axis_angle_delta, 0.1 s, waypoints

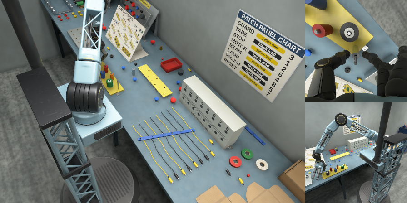R 406 659 75, 0 0 -100, -57 82 0, 36, tips 0 -30 176, 30 120 160, 0 28 178, -30 121 160. Base. Camera -128 -698 1228, 41 51 -76, 82 -57 6

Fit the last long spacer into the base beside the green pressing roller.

position: 0.2 -0.1 4.8; gripper: 3.6; thumb: 0.0 -0.1 0.0; index: 0.0 0.4 -0.3; middle: 0.0 0.0 0.0; ring: 0.0 0.4 -0.4
base: 0.0 0.0 0.0
